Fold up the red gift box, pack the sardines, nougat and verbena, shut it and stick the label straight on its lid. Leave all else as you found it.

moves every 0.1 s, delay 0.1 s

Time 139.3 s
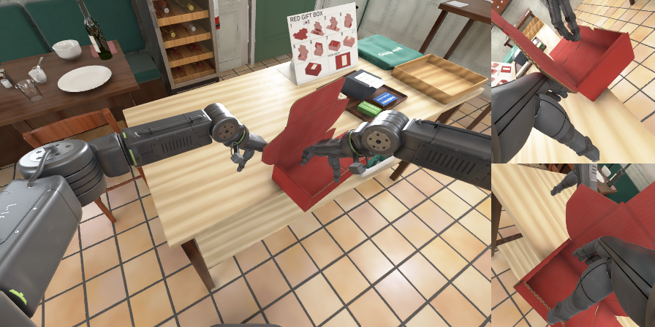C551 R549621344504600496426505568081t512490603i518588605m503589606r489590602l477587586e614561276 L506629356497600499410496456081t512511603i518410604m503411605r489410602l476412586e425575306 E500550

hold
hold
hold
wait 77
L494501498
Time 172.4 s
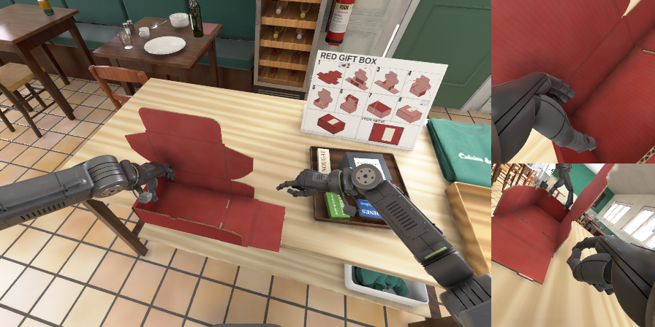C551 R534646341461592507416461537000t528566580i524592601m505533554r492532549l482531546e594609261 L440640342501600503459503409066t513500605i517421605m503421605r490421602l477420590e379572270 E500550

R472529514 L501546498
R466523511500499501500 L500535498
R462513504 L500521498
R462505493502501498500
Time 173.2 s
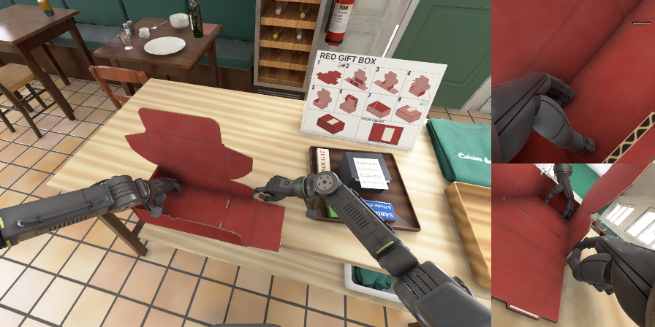C550 R514658343463592508414462535000t528566580i524592602m505533554r492532549l482531546e580615266 L440656343501600501458502409067t511501604i517421605m503422605r490421602l477420590e383579273 E500550

R466495468501512493500i501501500
R462495474499515494500 Lt503497501
R460495482498518495500 Lm500500501
R460495488497521495500i502500500
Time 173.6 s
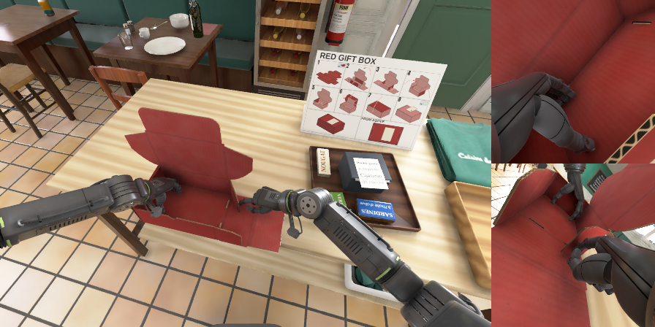C550 R503656332474595514417470547000t528566580i523591602m505533554r492532549l482531546e578619257 L440656343500600501458501409067t511501604i517421605m503421605r490421602l477420590e383579273 E500550

R462496496497524495500i502501500 Lt504497501
R464496502496525495500e445517486
R468497508497524496500i501502500e451510496 L498510498t504497500
R472497512497522497500i500503499e461505504 L498510498502499499500t503498500
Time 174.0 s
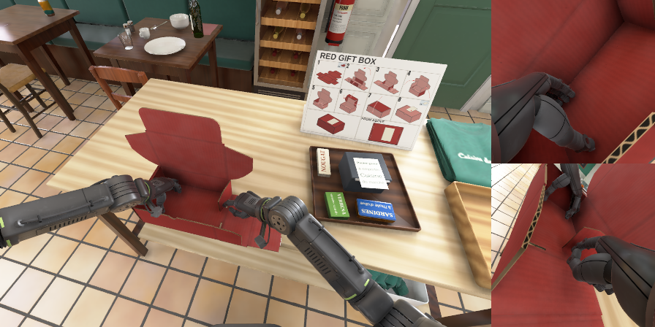C550 R493655331482597516428476565000t528566580i525591602m505533554r492532549l482531546e566625253 L440656343501600502458502409067t511501605i517421605m504421605r490421602l477420590e383579273 E500550

R480499512499516498500i500503499e473501507 Lt502493501i500503500m500502500
R488499508 Lt502487501i500506500m500503500
R495499504500504499500i500503499 Lt502490501i500505500
R498500501 Lt501492501i500501500m500502500
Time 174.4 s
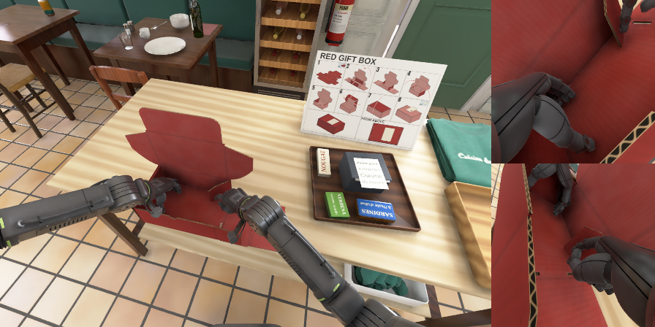C550 R486654334487598517442479579000t528566580i525592602m505533554r492532549l482531546e556626255 L441656343501600502459502409065t511500604i517424605m504421605r490421602l477420590e383579273 E500550

Lt501494501i500498500m500501500
Ri500503499 Lt502496501i500497500
Lt502497500
R504500498501497501500i500503499e512499502 Lt502498500i500498500
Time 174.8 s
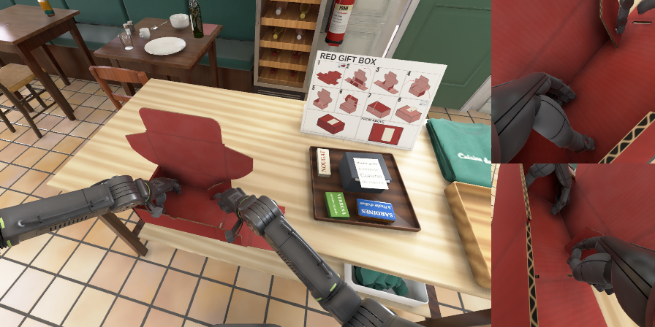C550 R485655334488598517443479579000t528566580i525594602m505533554r492532549l482531546e555626255 L440656343501600501459501409065t511500604i517424606m504422605r490421602l477420590e383579273 E500550

R517500490502491502500i500503498e535496501 Lm500499500
R531500482503484503500e558490500
R544498478503480503500
R550496474503479504500i499499500 Lt501498501i500499500
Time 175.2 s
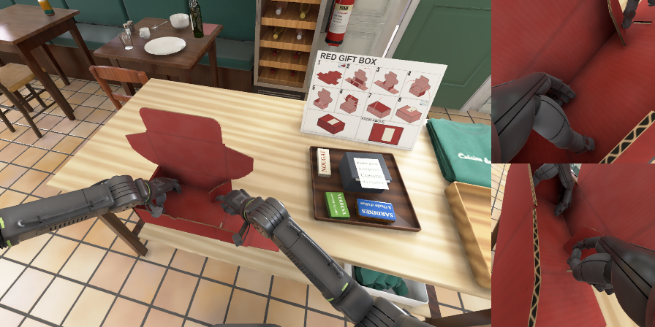C550 R489654332485597518437477574000t528566580i525595601m505533554r492532549l482531546e563625255 L441656343501600501459502409065t511500604i517423606m504422605r490421602l477420590e383579273 E500550

R550496468502481503500i499497501
R547498459501483502500i500496502
R542501451500486501500 Lt502498501
R535503446499488500500
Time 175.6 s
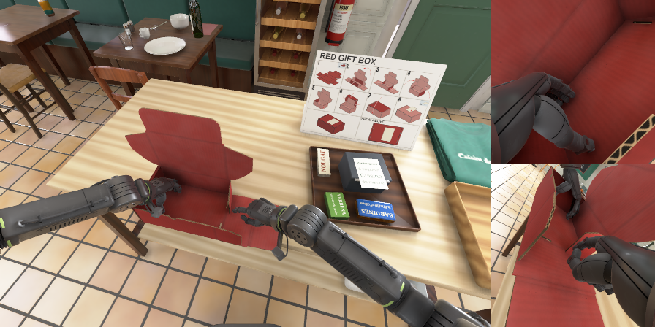C550 R504653322478596518424472558000t528566580i524594601m505533554r492532549l482531546e587617251 L440656343501600501459502409066t511501604i517422606m504422605r490421602l477420590e383579273 E500550

R522506442499489500500
R506508447499491500500
R486508461499493500500
R474506481
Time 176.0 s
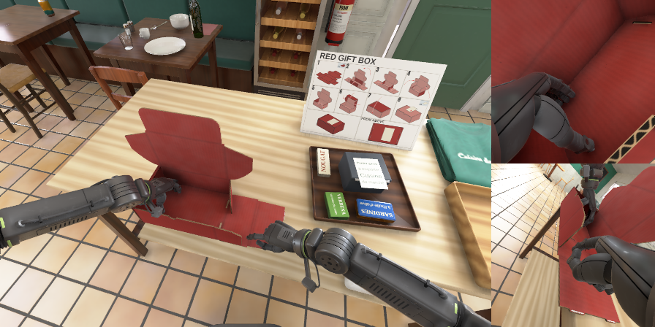C550 R512655302476596515417472548000t528566580i524592602m505533554r492532549l482531546e600609241 L440656343500600501459501409066t511501604i517422606m504422605r490421602l477420590e383580273 E500550

R473502503
R481499520499498500500 Lt502498500
R489497532499497500500 Lt502497500
R494498539500495500500
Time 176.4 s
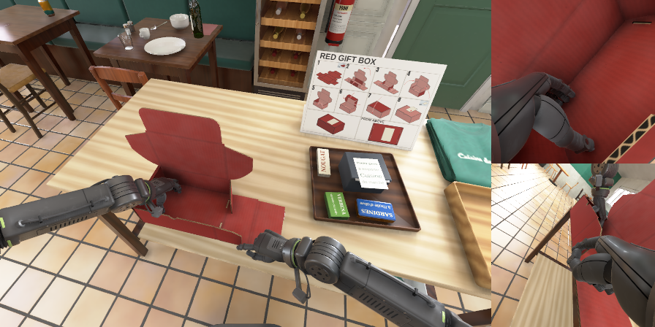C550 R505656302476596513415472545000t528566580i524592602m505533554r492532549l482531546e596613243 L440656343501600501459501409066t511501604i517422606m504422605r490421602l477420590e383579273 E500550

R493499541500491500500 Lt502498501
R488499541500488500500
R482499539500485499500i499502499
R476498535500483498500
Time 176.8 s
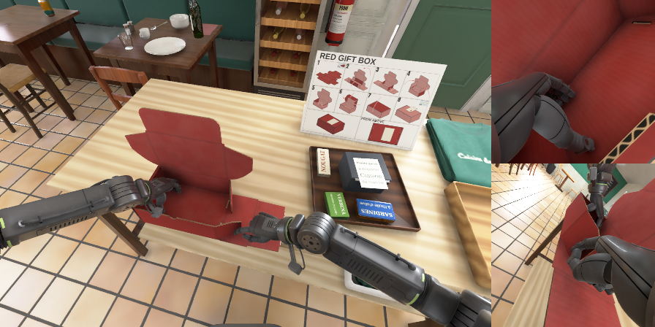C550 R503656314475596511412472538000t528566580i525591603m505533554r492532549l482531546e593611257 L440656343500600502459502409066t511501604i517422606m504422605r490421602l477420590e383580273 E500550

R470497529499481496500i498503499
R467496523499480495500
R465495515499480494500
R466496508499482494500i499502499
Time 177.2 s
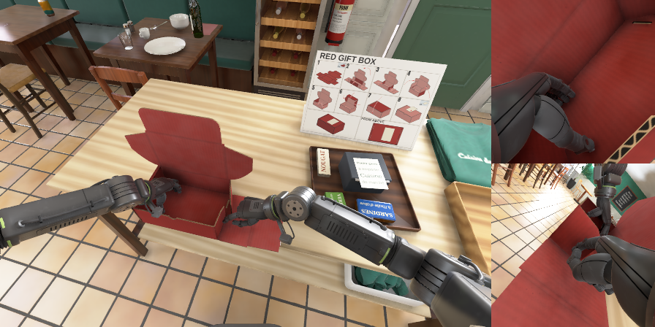C550 R495655324476597505405476519000t528566580i524592602m505533554r492532549l482531546e584609273 L440656343500600501459501409067t511501604i517422606m504422605r490421602l477420590e383579273 E500550

R468496501500484495500
R473498498500487496500i500503499
R482498498500491498500i501503499
hold
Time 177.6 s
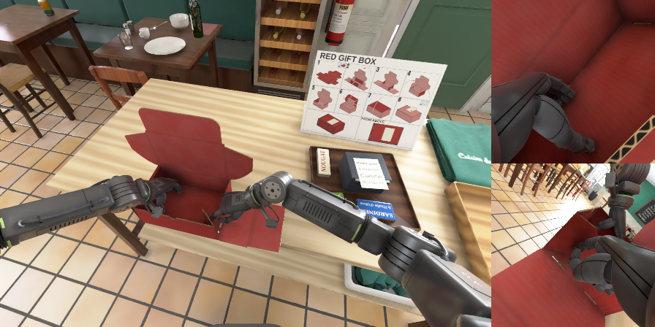C550 R484654325482598500402482499000t528566580i523592602m505533554r492532549l482531546e572607283 L440656343501600501459501409067t511501604i517422606m504422605r490421602l477420590e383579273 E500550

R496499499
Ri501501499
Ri502501499
hold
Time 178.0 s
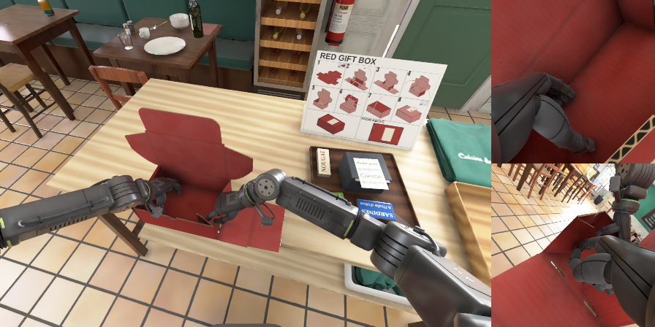C550 R483654325482598499402482497000t528566580i523593602m505533554r492532549l482531546e571607284 L440656343501600501459501409067t511501604i517422606m504422605r490421602l477420590e383579273 E500550

hold
R500501500
R500501501i501500500
hold
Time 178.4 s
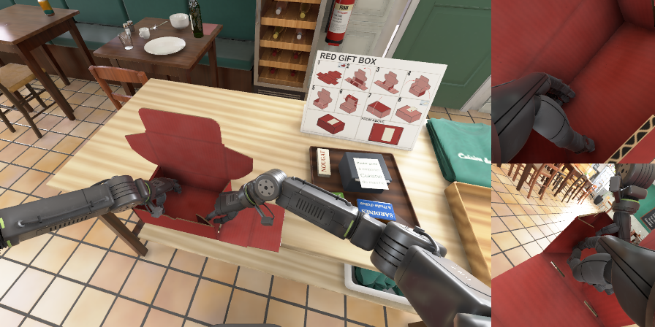C550 R483654325482598499402482497000t528566580i524593601m505533554r492532549l482531546e571607284 L441656343501600501459501409067t511501604i517422606m504422605r490421602l477420590e383579273 E500550

hold
hold
R514501501500508501500
R529502501500515503500i501500500
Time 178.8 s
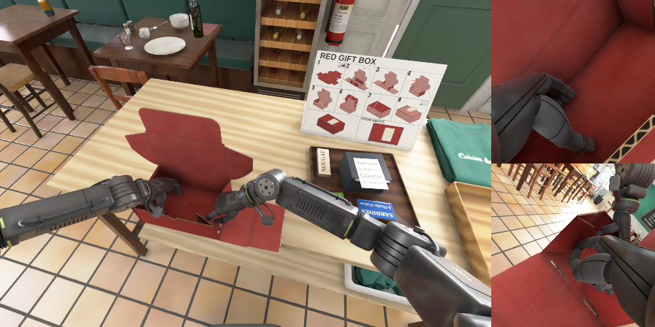C550 R483654325482598499402482497000t528566580i525593601m505533554r492532549l482531546e571607284 L440656343501600501459501409067t511501604i517422606m504422605r490421602l477420590e383579273 E500550

R541501495501521505500
R544499486501523506500i500500501
R544498476502524507500
R542499467502524507500
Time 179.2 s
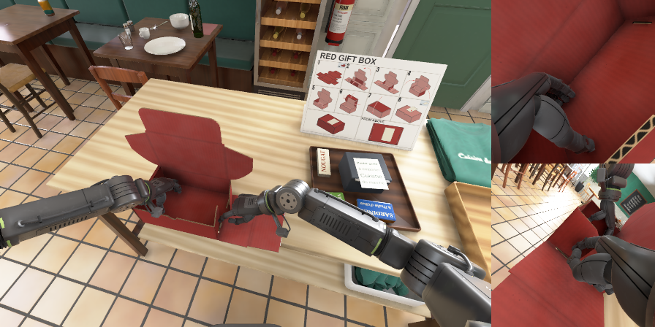C550 R495654323477597505405477519000t528566580i525593602m505533554r492532549l482531546e583608275 L440656343501600501459501409067t511501604i517422606m504422605r490421602l477420590e383579273 E500550

R541502457502523507500i499499500
R540504449503523507500i499500499e538501421
R539508443503522507500e531498412
R538512441504521507500
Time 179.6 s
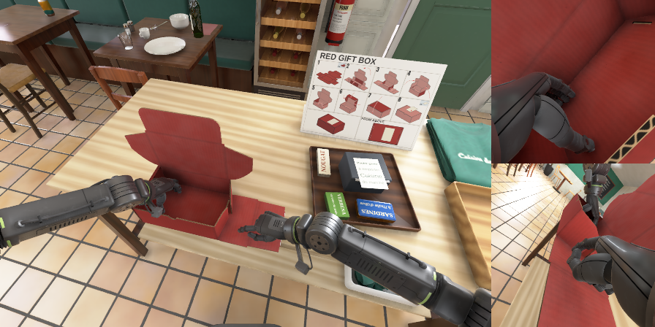C550 R509655310472595514415469542000t528566580i524592602m505533554r492532549l482531546e597608255 L440656343501600501459501409067t511501604i517422606m504422605r490421602l477420590e383579273 E500550

R536522446504520507500
R533533455505518506500
R527540471505515506500
R521541488505511505500i500499501
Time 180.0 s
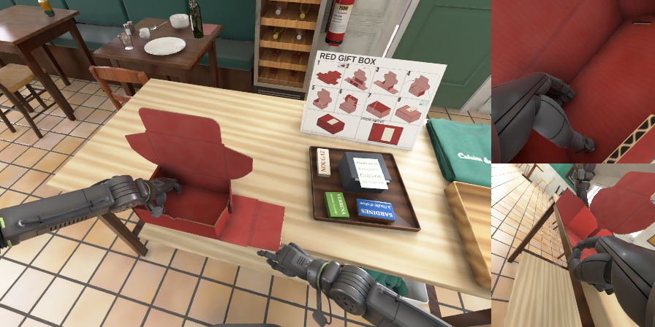C550 R521663294468591526430459559000t528566580i524593601m505533554r492532549l482531546e602606223 L440656343501600501459502409066t510501604i517422606m504422605r490421602l477420590e383580273 E500550

R510532511504507504500
R502520527503504503500
R498509528502502502500
R497503518
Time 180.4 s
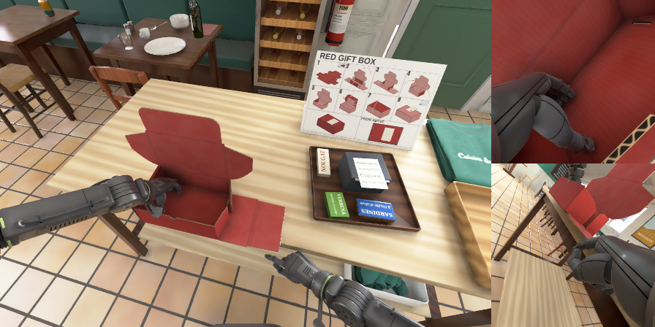C550 R523671298466589532436454561000t528566580i524592602m505533554r492532549l482531546e600608224 L440656343500600501459501409066t510501604i517422606m504422605r490421602l477420590e383580273 E500550

hold
hold
Ri500501499
hold
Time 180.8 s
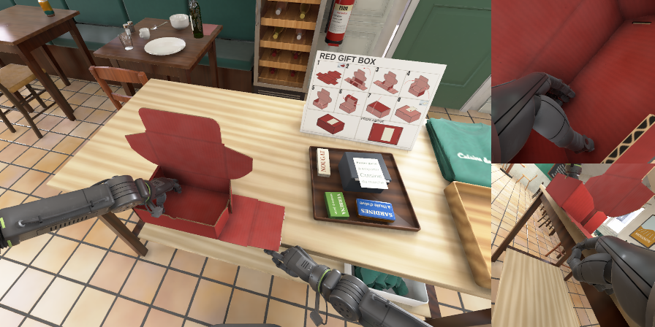C550 R523672301466588533437453561000t528566580i524592602m505533554r492532549l482531545e599610227 L440656343500600502459502409066t510501604i517422606m504422605r490421602l477420590e383580274 E500550

R499491504500499500500l500500501
R497475507500497500500
R495460512500495500500
R492451519500493500500
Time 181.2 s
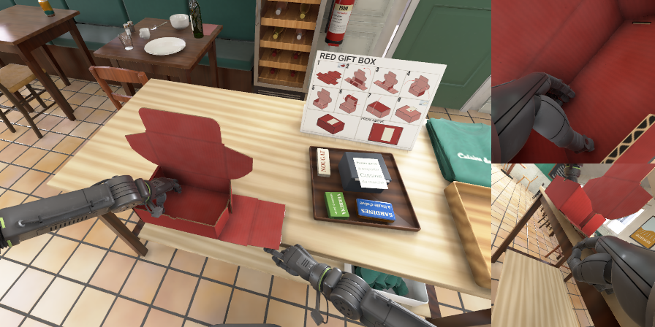C550 R523668301466588533436452560000t528566580i524592602m505533554r492532549l483531545e600609227 L440656343500600502459502409066t510500604i517422606m504421605r490421602l477420590e383580274 E500550

R489451524499491500500
R484452528499489500500 Lt503500500
R479453529499488500500
R474454529499487500500i499500500 Lt504501500
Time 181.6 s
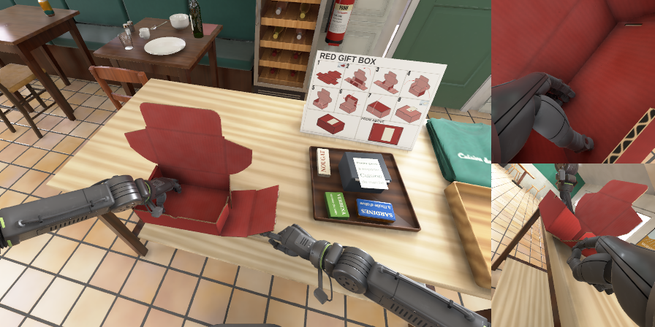C550 R518651310462588529429452553000t528566580i524592602m505533554r492532549l482531546e606603241 L440656343500600501459501409065t510499604i517422606m504421605r490421602l477420590e383579273 E500550

R469458527499487500500e498488555
R464461525500488500500
R461466523500489500500 Lt505501501
R459472521500490499500
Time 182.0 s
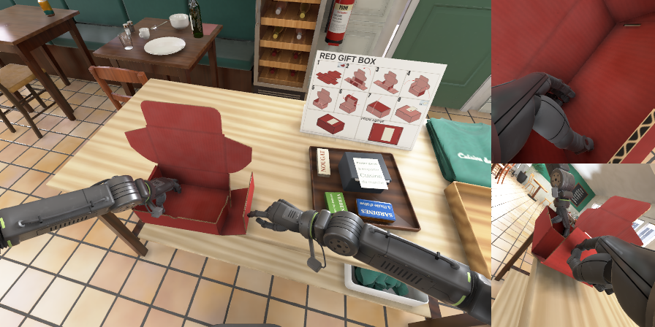C550 R510640317459588524423453544000t528566580i523586603m505533554r492532549l482531546e606600254 L440656343500600502459502409066t510500604i517422606m504422605r490421602l477420590e383580273 E500550

R460479519499491497500i501506498 Lt506500501
R462484518497493495500i502506499
R467489518496493491500i502505499 Lt506501501
R472493518494493487500i501501500
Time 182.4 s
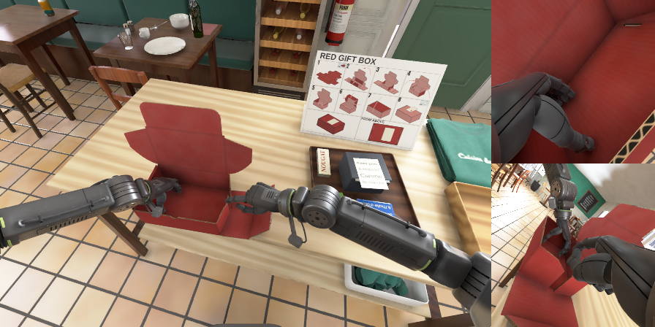C550 R498633323460590518418456537000t528566580i524594601m505533554r492532549l482531546e598602267 L440656343500600501459501409066t511500604i517422606m504421605r490421602l477420590e383579273 E500550

R477496518493492483500i500498500 Lt506501501
R480498517493492480500i499498500 Lt507501500
R483499515493492478500
R485500514493493477500
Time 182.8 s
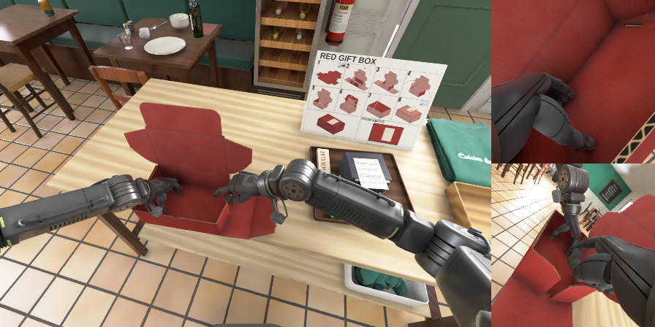C550 R491632329477597508409475532000t528566580i524593602m505533554r492532549l482531546e588600281 L440656343500600501459501409065t512500605i517422606m504421605r490421602l477420590e383579273 E500550

R489500510495495481500
R493500506497497488500 Lt507501500
hold
hold
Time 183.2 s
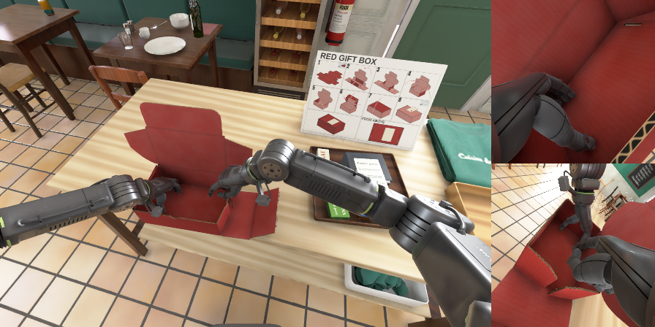C550 R488633332495600501404495528000t528566580i524593601m505533554r492532549l482531546e579596291 L441656343500600501459501409066t512500605i517422606m504421605r490421602l477420590e383579273 E500550

R500500500500500499500
Lt507501500
hold
R503500500500500501500
R521504504502500507500 Lm499500501
R541510508504501514500
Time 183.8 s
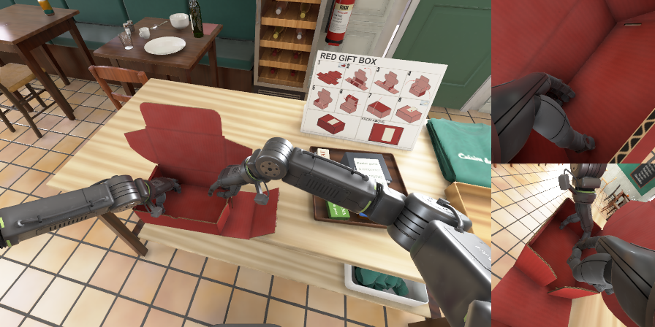C550 R488633332496600501404496528000t528566580i524593601m505533554r492532549l482531546e578595292 L440656343501600501459501409066t512500604i517422606m504421605r490421602l477420590e383579273 E500550

R548520513506503519500 Lt507502501
R544529515506505521500
R530537515506506519500
R517541512506507515500 Lt508502500
